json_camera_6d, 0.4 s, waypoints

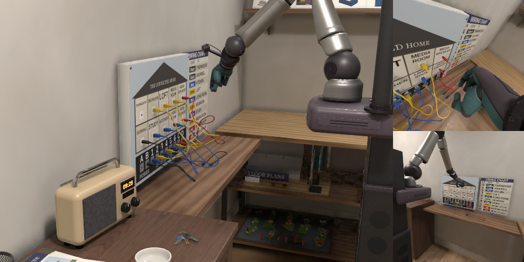R 62 -158 1820, -27 93 26, -9 -30 95, 7, tips 18 31 107, 18 63 108, 7 43 75, -10 40 66, -21 39 60. Base. Camera 624, 1 -97 -24
{"arm": {"position": [0.062, -0.158, 1.820], "rotation": [-0.958, -0.235, -0.167, -0.093, -0.296, 0.951], "gripper": 0.007, "thumb": [0.018, 0.031, 0.107], "index": [0.018, 0.063, 0.108], "middle": [0.007, 0.043, 0.075], "ring": [-0.010, 0.040, 0.066], "little": [-0.021, 0.039, 0.060]}, "base": [0.000, 0.000, 0.000]}

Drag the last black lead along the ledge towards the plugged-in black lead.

{"arm": {"position": [0.114, -0.146, 1.981], "rotation": [-0.940, -0.054, -0.337, -0.310, -0.278, 0.909], "gripper": 0.006, "thumb": [0.018, 0.032, 0.106], "index": [0.018, 0.063, 0.108], "middle": [0.006, 0.043, 0.075], "ring": [-0.010, 0.041, 0.066], "little": [-0.021, 0.039, 0.060]}, "base": [0.000, 0.000, 0.000]}
